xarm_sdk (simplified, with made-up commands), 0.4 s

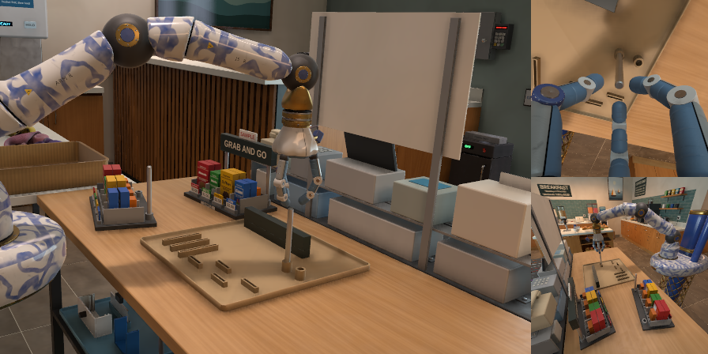R 623 -214 168, 0 0 -100, -18 -98 0, 31, tips 0 -28 148, 18 10 147, -18 10 147. Base. Camera -60 -1055 491, 57 78 -25, 81 -58 5
arm.set_servo_cartesian([622.6, -214.5, 168.0, 179.9, -0.2, -10.1])
arm.set_gripper_position(183)
arm.move_thumb(0.0, -28.0, 148.0)
arm.move_index(18.4, 10.3, 146.6)
arm.move_middle(-18.1, 10.0, 146.8)
base.move(0.0, 0.0, 0.0)

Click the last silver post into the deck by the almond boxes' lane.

arm.set_servo_cartesian([621.7, -214.5, 162.3, 180.0, -0.2, -10.1])
arm.set_gripper_position(156)
arm.move_thumb(0.0, -20.7, 146.4)
arm.move_index(18.6, 10.1, 146.6)
arm.move_middle(-18.2, 10.2, 146.7)
